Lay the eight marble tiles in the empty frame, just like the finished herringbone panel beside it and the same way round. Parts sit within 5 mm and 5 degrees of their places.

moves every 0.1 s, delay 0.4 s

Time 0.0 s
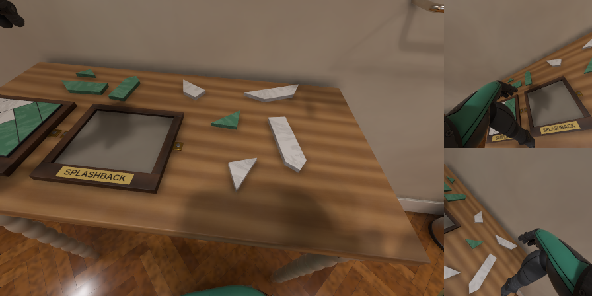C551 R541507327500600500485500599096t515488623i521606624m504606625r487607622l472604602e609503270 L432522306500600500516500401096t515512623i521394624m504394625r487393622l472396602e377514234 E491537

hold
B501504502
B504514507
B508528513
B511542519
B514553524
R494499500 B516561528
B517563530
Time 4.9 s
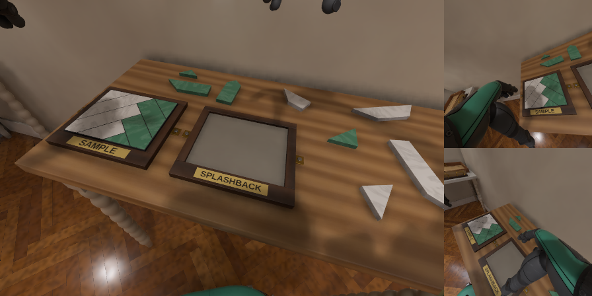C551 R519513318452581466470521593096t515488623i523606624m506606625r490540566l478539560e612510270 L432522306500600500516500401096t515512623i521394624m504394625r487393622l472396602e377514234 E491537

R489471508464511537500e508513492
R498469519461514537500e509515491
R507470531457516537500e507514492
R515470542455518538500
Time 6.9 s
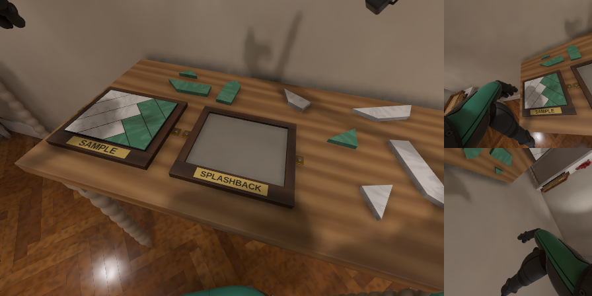C551 R529499370519490598408532521096t515488623i523606624m506606625r490540566l478539560e607522280 L432522306499600500516500401096t515512623i521394624m504394625r487393622l472396602e377514235 E491537

R480539479474528524500e466509523
R481535476477529522500e467510520
R482530475480529520500e471510516
R485526478483528519500
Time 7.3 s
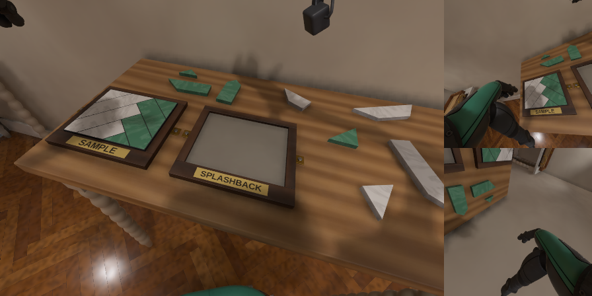C551 R522519366541544580410509542096t515488623i523606624m506606625r490540566l478539560e595525291 L432522306500600500516500401096t515512623i521394624m504394625r487393622l472396602e377514234 E491537

R489522486486526519500e482506508
R493517494490524520500e491502504
R495514500493523520500e498499501
R497512503494521519500e500497500
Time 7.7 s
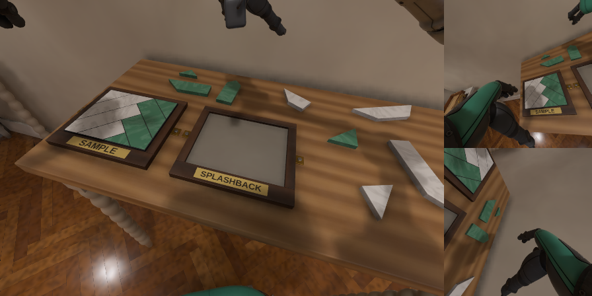C551 R515535355547577543431502572096t515488623i523606624m506606625r490540566l478539560e583529298 L432522306500600500516500401096t515512623i521394624m504394625r487393622l472396602e377514234 E491537

R497509505495520517500e502496499
R498508505496518516500e502497499
R498507505496517515500e502498499
R499506504496515513500e502498499
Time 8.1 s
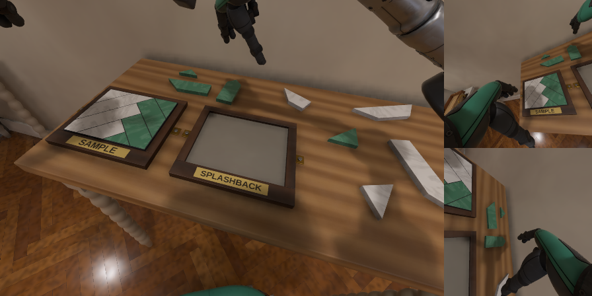C551 R511542352534593518458498591096t515488623i523606624m506606625r490540566l478539560e581529299 L432522306500600500516500401096t515512623i521394624m504394625r487393622l472396602e377514234 E491537

R500506504497514511500e502499499
R499505503498512509500e502499499
R499503503498510508500e502499499
R500502502498508506500
